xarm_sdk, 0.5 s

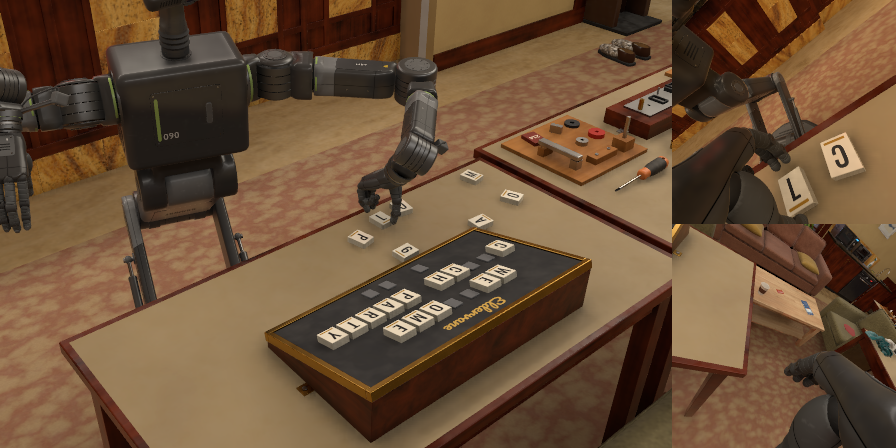R 367 -359 216, -1 0 -100, 99 -15 -1, 96, tips 15 -12 123, 21 106 124, 4 106 125, -13 107 122, -28 104 102. L 354 366 30, 0 0 -100, 93 36 0, 58, tips 15 -11 124, 24 -84 126, 6 -83 126, -10 -40 66, -21 -39 59. Base. Camera 1721 -274 996, -78 30 -55, 36 93 0
right.set_servo_cartesian([366.7, -359.0, 216.3, -179.7, 0.2, 81.6])
right.set_gripper_position(850)
right.move_thumb(14.9, -12.0, 123.1)
right.move_index(21.1, 105.6, 124.2)
right.move_middle(3.9, 106.3, 125.3)
right.move_ring(-12.5, 106.7, 121.6)
right.move_little(-28.1, 104.4, 102.2)
left.set_servo_cartesian([354.2, 366.5, 29.6, 179.9, 0.0, 111.1])
left.set_gripper_position(512)
left.move_thumb(15.5, -10.7, 124.4)
left.move_index(24.0, -84.1, 125.7)
left.move_middle(6.0, -83.1, 125.6)
left.move_ring(-9.8, -40.1, 66.2)
left.move_little(-21.0, -39.4, 59.5)
base.move(0.0, 0.0, 0.0)

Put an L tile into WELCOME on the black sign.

right.set_servo_cartesian([366.8, -358.8, 216.2, -179.7, 0.1, 81.6])
left.set_servo_cartesian([354.2, 365.6, 17.2, 179.9, 0.1, 111.1])
left.set_gripper_position(364)
left.move_thumb(15.1, -18.5, 124.4)
left.move_index(24.0, -74.2, 125.7)
left.move_middle(6.0, -73.3, 125.6)
left.move_little(-21.5, -39.4, 58.8)
base.move(0.1, 0.0, 0.0)
